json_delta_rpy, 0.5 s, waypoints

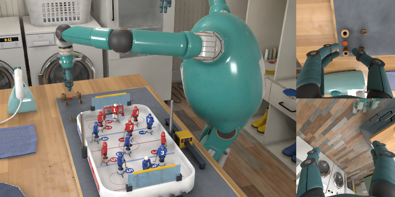R 310 -310 313, 1 0 -100, 0 100 0, 126, tips 0 -75 146, 12 74 147, -12 74 147. L 594 310 75, 0 0 -100, -49 87 0, 30, tips 0 24 145, 12 -23 146, -12 -23 147. Base. Camera -131 1643 718, 24 -87 -43, -96 -27 1

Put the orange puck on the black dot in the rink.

{"right": {"position": {"x": -0.4, "y": 0.1, "z": 0.2}}, "left": {"position": {"x": -1.2, "y": 0.1, "z": -29.5}, "rotation": {"roll": -0.1, "pitch": 0.0, "yaw": -0.1}, "thumb": {"thumb_x": 0.0, "thumb_y": -1.4, "thumb_z": -0.5}, "index": {"index_x": 0.0, "index_y": 1.1, "index_z": -0.5}, "middle": {"middle_x": 0.0, "middle_y": 0.6, "middle_z": 0.1}}}
